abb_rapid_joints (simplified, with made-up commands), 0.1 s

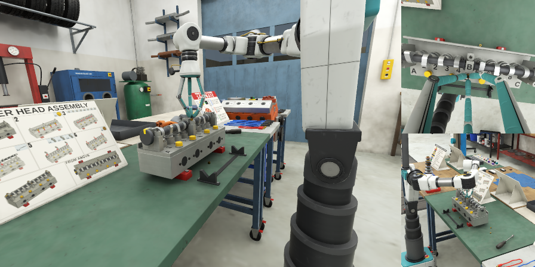R joints 103 45 -94 106 -83 91 -10, 474 -125 980, 1 1 -100, -32 -95 -1, 8, tips 0 -10 199, 9 5 200, -9 5 200. Torso joints 324. Base. Camera 21 511 1083, 53 -82 -23, -84 -54 -4
MoveAbsJ [103.3,44.8,-93.8,106.4,-82.7,90.8,-9.8], v10, fine, tool0;
g_MoveTo 7.8;
Set_thumb [0.0,-10.4,199.5];
Set_index [8.9,4.8,199.7];
Set_middle [-8.9,5.2,199.7];
Set_torso [323.6];
Set_base [0.0,0.0,0.0];

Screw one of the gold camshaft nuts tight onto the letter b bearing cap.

MoveAbsJ [102.4,44.8,-92.9,106.1,-82.8,91.3,-45.9], v40, fine, tool0;
g_MoveTo 8.1;
Set_thumb [0.0,-9.8,199.7];
Set_index [8.6,5.0,199.4];
Set_middle [-8.3,4.7,199.7];
Set_base [0.0,-0.1,0.0];
